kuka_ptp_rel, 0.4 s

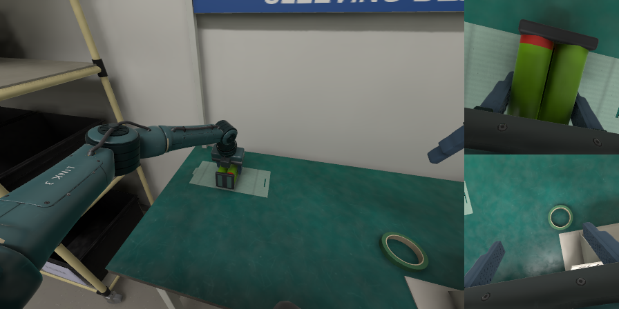R joints 119 67 -87 115 -84 97 -132, 435 -300 1097, 38 0 -92, 0 -100 0, 110. L joints 84 20 -103 54 83 -61 39, 658 171 792, 29 0 -96, 1 -100 0, 67. Torso joints 332. Base. Head 15 36. Camera 115 22 1275, 78 20 -59, 25 -97 0

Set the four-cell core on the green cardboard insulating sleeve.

L: PTP_REL {A1 -0.61, A2 -0.35, A3 0.02, A4 -0.73, A5 -0.17, A6 0.46, A7 -0.24}
L: GRIP(56.7)
